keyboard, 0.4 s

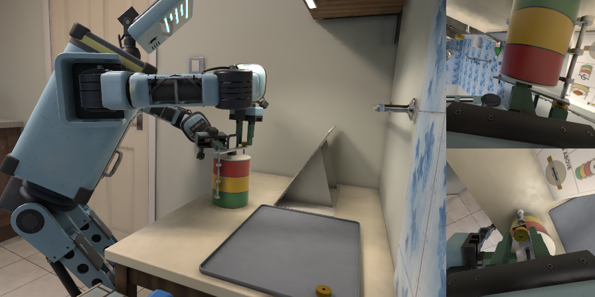R 80 141 1051, -1 100 -1, 76 0 -65, 34. L 4 169 1021, 43 23 -87, 90 0 44, 0. Base. Camera 346, 1 16 99, 100 -4 0

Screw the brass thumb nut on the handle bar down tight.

R> f1 e31 x18
